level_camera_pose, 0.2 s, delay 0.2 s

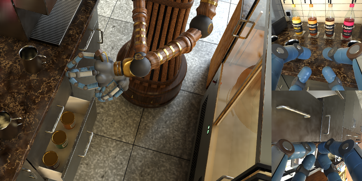R -98 1375 733, -72 39 -58, 29 -59 -76, 14, tips 0 -17 179, 17 0 178, 0 17 179, -17 0 178. L -194 1048 665, -97 24 2, -15 -64 75, 38, tips 0 29 179, 29 0 178, 0 -29 178, -29 0 179. Camera 2325, 5 87 49, 100 -6 0
R475844433428539442529441424014t500500500i500500500m500500500r500500500 L451762416403524502485436575038t500500500i500500500m500500500r500500500

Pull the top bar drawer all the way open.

R475853433428539442529441424014 L452771417403524502485436575038
